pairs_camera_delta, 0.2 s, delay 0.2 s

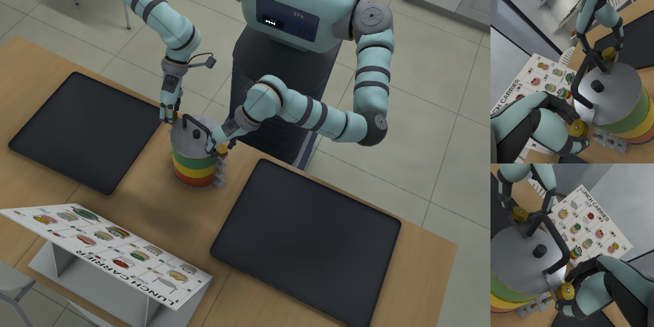R -186 -129 1136, -8 49 87, -35 80 -49, 27, tips 13 19 104, 21 60 106, 6 59 105. L -56 -37 1096, -7 49 87, 90 -34 27, 28, tips 13 -19 105, 20 -59 105, 6 -60 106. Base. Camera 1125, 8 -49 -87

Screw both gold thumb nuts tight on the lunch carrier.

R: position x=-2 y=+0 z=+0 rotation rx=+1.7 ry=-10.4 rz=-18.4 grip=-1 thumb thumb_x=+0 thumb_y=+0 thumb_z=+0 index index_x=+0 index_y=+0 index_z=+0 middle middle_x=+0 middle_y=+0 middle_z=+0 | L: position x=-2 y=-1 z=+0 rotation rx=+4.1 ry=-24.1 rz=-42.0 thumb thumb_x=+0 thumb_y=+0 thumb_z=+0 index index_x=+0 index_y=+1 index_z=+0 middle middle_x=+0 middle_y=+0 middle_z=+0 | base forward=+0 left=+0 turn_left=+0.0
